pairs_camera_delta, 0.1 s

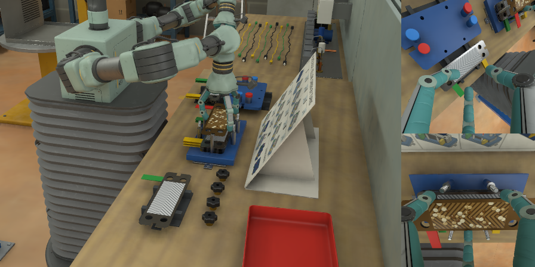R 62 -50 1412, -1 89 46, -69 33 -65, 108, tips 0 -70 146, 62 33 146, -39 23 147. L 80 -313 1754, -13 99 -7, -18 -9 -98, 45, tips 0 43 146, 22 -12 147, -21 -10 146. Base. Camera 692, 1 -89 -46

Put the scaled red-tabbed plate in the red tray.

R: position x=+0 y=-25 z=-12 rotation rx=+0.0 ry=-0.3 rz=+0.0 grip=-15 thumb thumb_x=+0 thumb_y=+2 thumb_z=+1 index index_x=-4 index_y=+2 index_z=+1 middle middle_x=+15 middle_y=-8 middle_z=-3 | L: position x=+0 y=+0 z=+0 grip=-1 thumb thumb_x=+0 thumb_y=+0 thumb_z=+0 index index_x=-1 index_y=+1 index_z=+0 middle middle_x=+0 middle_y=+0 middle_z=+0 | base forward=+0 left=+0 turn_left=+0.0
